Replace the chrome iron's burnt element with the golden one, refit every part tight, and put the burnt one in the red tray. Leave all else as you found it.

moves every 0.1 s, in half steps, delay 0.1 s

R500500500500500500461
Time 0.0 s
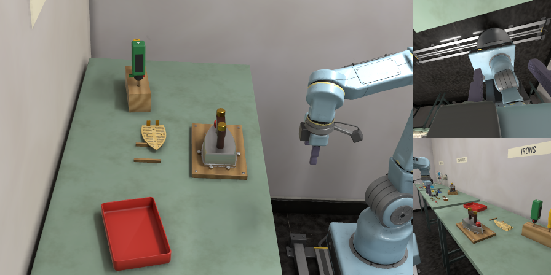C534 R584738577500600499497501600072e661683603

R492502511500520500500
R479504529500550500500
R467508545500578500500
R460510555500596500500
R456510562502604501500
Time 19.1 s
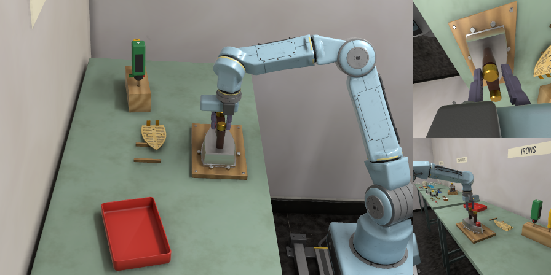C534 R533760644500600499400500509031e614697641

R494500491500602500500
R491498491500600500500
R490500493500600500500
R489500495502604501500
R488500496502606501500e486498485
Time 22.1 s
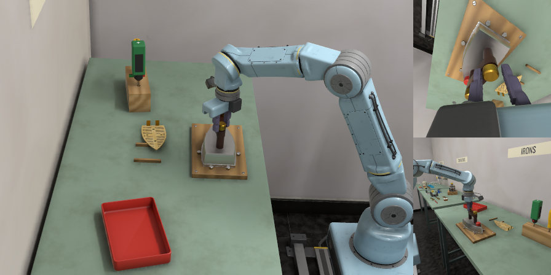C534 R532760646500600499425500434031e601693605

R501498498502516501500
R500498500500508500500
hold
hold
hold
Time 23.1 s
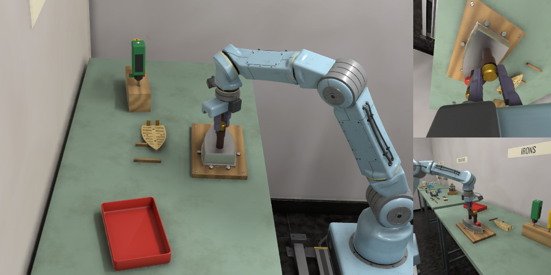C534 R532760646500600500430499429024e598695601

R490500503500396500500
R489500502500394500500
R490500500500394500500
R490500497498394499500
R489500495500390497500
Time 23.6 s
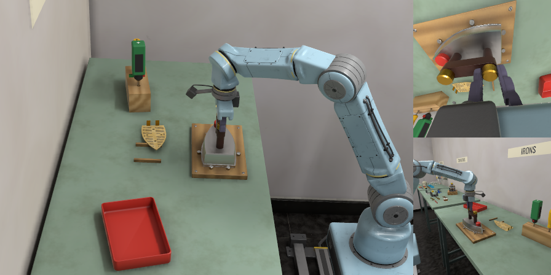C534 R529760647499600500517500401024e599694607

R491500491500388500500
R493500490498390499500
R495500489498390499500
R497500488498390499500
R499500487498390499500
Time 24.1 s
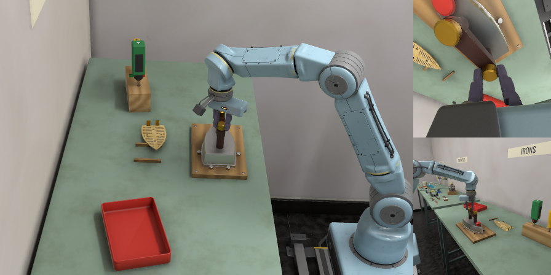C534 R527760645500600500597500476024e600694612

R502500487498392499500
R504500488498394499500
R507500490500392497500
R509500491500394497500
R510500493500396497500
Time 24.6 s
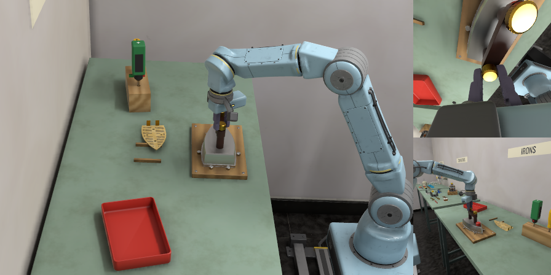C534 R528760642500600500571501571024e604693615

R511500495501396498500
R512500497500396500500
R513500499500394500500
R512500501501396498500
R510500503501400498500
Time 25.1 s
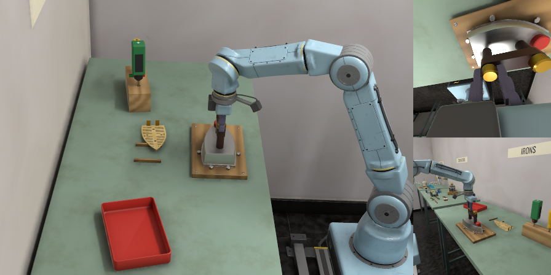C534 R530760641500600500479500598024e607692618

R509500504500400500500
R510500507498400499500
R507500507498404499500
R504500508500410500500
R503500510500412500500e507504525
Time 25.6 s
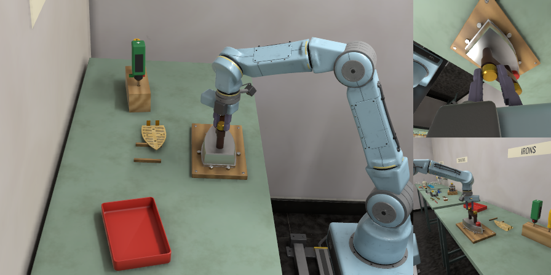C534 R533760643500600500409500541024e610692622

R500500510498408499500e506506529
R500500510498404499500e501506526
R497500510501402498500
R496500509501400498500
R494500508498410499500
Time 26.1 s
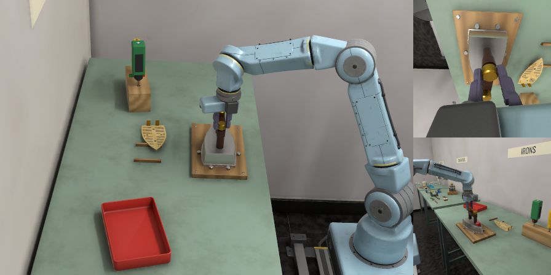C534 R533760645500600500407500463024e611693627

R495500504498440499500e499510529
R496502502501466498500e505514545
R496504499501474498500e506522563
R496504499500476500500e505532575
R496504499500478500500e503540581
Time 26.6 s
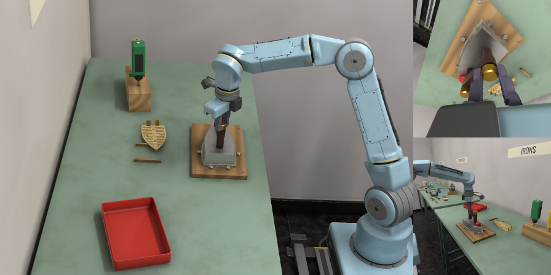C534 R532760647500600500442500419024e613698642

R496502499500484500500e501534564
hold
hold
R497502498500500500510
R497502498500500500507
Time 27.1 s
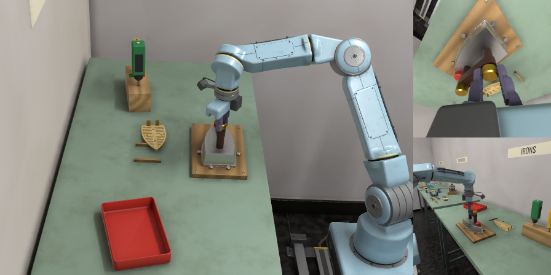C534 R532760647500600500450500414024e613702650

hold
hold
hold
R501500496500520500500
R505500496500548500500
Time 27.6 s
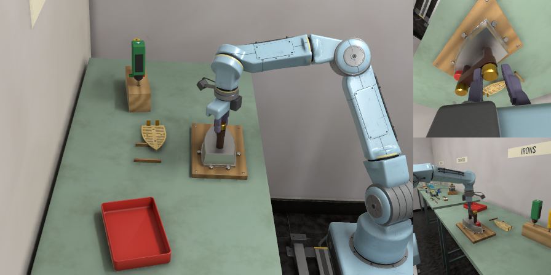C534 R532760647500600500448500414031e613702650

R507500493500574500500
R507500490500590500500e505486479
R507502490500598500500e506488477
R504500488500602500500e503486472
R501500488502602501500e499484470
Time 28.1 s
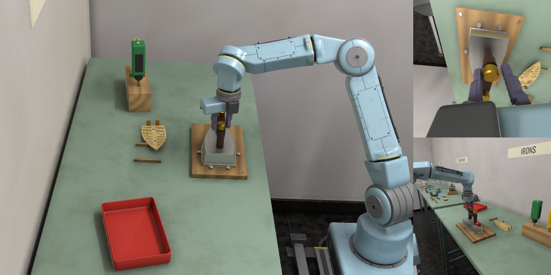C534 R533760645500600500401500484031e614698644

R499500487502602501500e498486472
R498500489500602500500
R495500489500600500500
R493500490502600501500
R491500491502600501500
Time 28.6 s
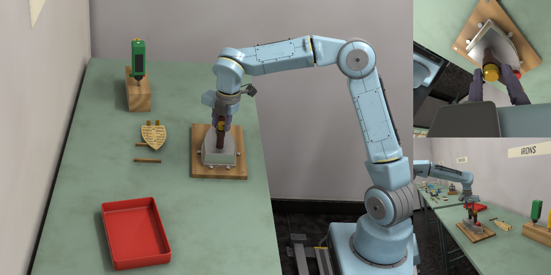C534 R532760641500600500430500572031e613695636

R489500495500604500500
R488500496500606500500e486500485
R487498498502604501500e487502488
R487500501500606500500
R488500503500606500500
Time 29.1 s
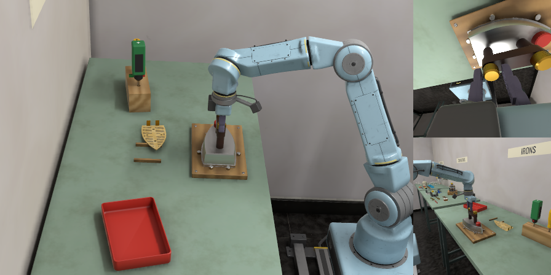C534 R529760641500600500522500597031e609695631

R488500506500606500500
R490500507500606500500
R490500510500606500500
R493500513502604501500e490502493
R496502512500604500500e492500494
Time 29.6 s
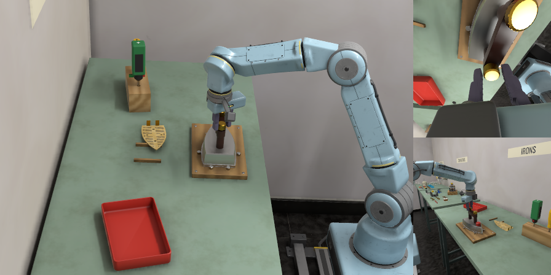C534 R527760643500600500590500543031e606695627

R499500514500606500500e493500490
R502500511500604500500e495498487
R506500512500604500500e497498488
R506500512500604500500e499498487
R507500510502606501500e499496487
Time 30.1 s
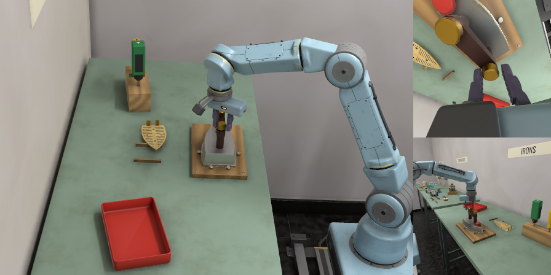C534 R527760646500600499579500439031e604695624

R510500507502606501500
R513500507500604500500
R512500504500604500500
R514500501500606500500
R514500498500604500500
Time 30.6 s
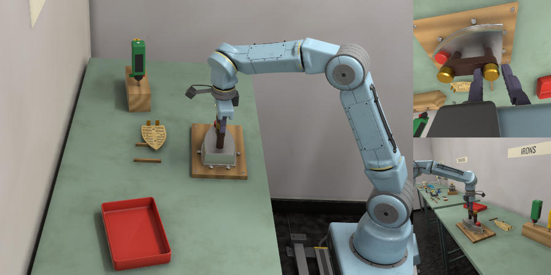C534 R530760648500600500501500400031e605694620

R512500497502602501500
R509500494502590501500
R505498496500558500500e496498475
R502500497498532499500e482502463
R501502496500524500500e478506452
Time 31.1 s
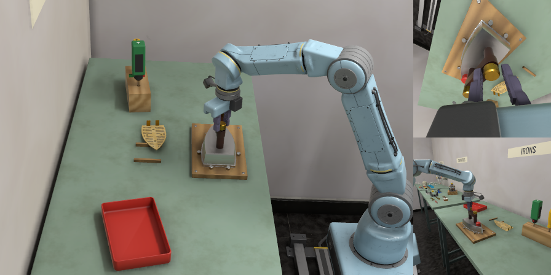C534 R532760647500600499430500428031e604692612

R501500496502522501500e479508450
R501500498500522500500e477508454
R501500498500520500469
hold
hold
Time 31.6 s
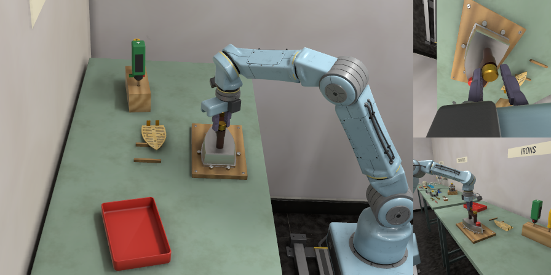C534 R532760646500600499419499441025e599694602

hold
hold
hold
R500498503500492500500e496504495
R498498503500466500500e496502502
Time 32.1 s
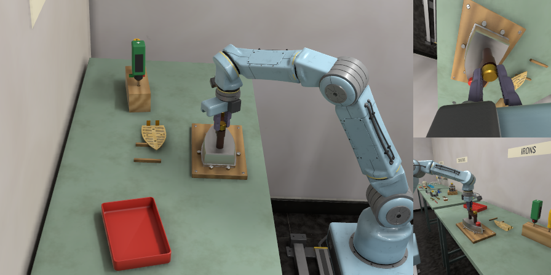C534 R532760646500600499420499440023e599694601

R495500506500436500500
R493500507500412500500
R491500506500402500500
R488500503500396500500
R487500501500396500500
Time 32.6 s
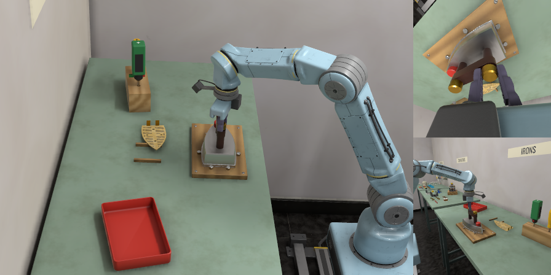C534 R531760647500600500479500402023e599694605

R488500499500394500500
R488500496498394499500
R490500493498394499500
R491500491500390500500
R493500490500390500500
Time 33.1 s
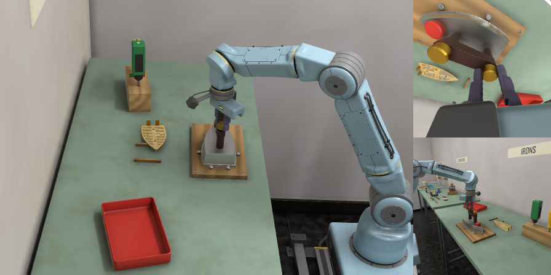C534 R528760646500600500579500438023e600694611

R494500488498390499500
R497500488498390499500
R499500487498394499500
R502500487500396497500
R504500488501394498500
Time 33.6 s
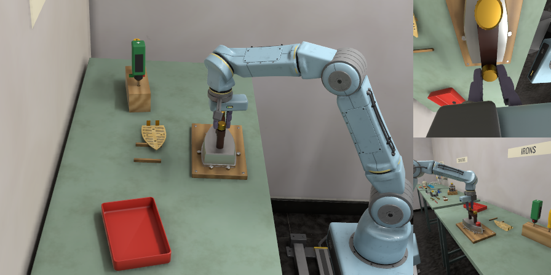C534 R527760644499600500597501525023e602694614

R507500490498394499500
R509500491500396497500
R510500493501394498500
R512500494500394500500
R512500497500394500500
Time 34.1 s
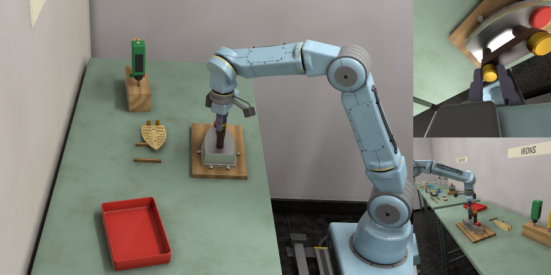C534 R529760641500600500530500595023e605693617

R513500499501396498500
R512500501501400498500e513498519
R509500504500400500500
R510500507498398499500
R507500507500400500500
